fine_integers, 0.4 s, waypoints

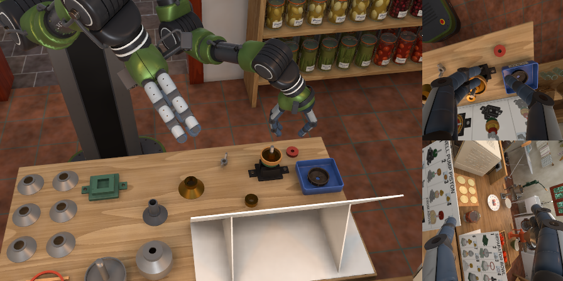R 792 159 484, 75 34 -57, 65 -21 73, 126, tips 0 -75 146, 12 74 147, -12 74 147. L 550 491 126, 0 0 -100, 50 87 0, 41, tips 0 30 145, 12 -29 147, -12 -29 147. Camera 1242 58 968, -64 19 -74, 30 95 -1
79172,15875,48391,18461,17536,12606,12610,0,-7487,14558,1151,7365,14673,-1152,7365,14673,54974,49092,12613,8117,30347,-9,4141,0,2980,14531,1152,-2866,14656,-1151,-2877,14691

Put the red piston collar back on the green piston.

79206,15856,48377,18465,17533,12601,12610,0,-7483,14560,1151,7360,14675,-1152,7360,14675,53365,52367,5260,8120,30362,40,4124,0,3015,14533,1151,-2907,14657,-1152,-2856,14692
